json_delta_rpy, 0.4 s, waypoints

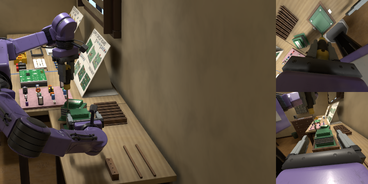R 379 -99 922, 2 100 0, 100 -2 0, 94. L 342 45 1033, 0 1 -100, -83 -56 0, 32. Base. Camera 120 -1618 1591, 28 90 -35, 96 -29 2

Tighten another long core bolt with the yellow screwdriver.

{"right": {"position": {"x": 0.1, "y": 0.3, "z": 0.1}}, "left": {"position": {"x": 0.9, "y": 0.4, "z": -2.1}, "rotation": {"roll": -0.5, "pitch": 0.0, "yaw": -17.6}, "grip": 0.00}, "base": {"forward": 0.0, "left": -0.1, "turn_left": 0.0}}
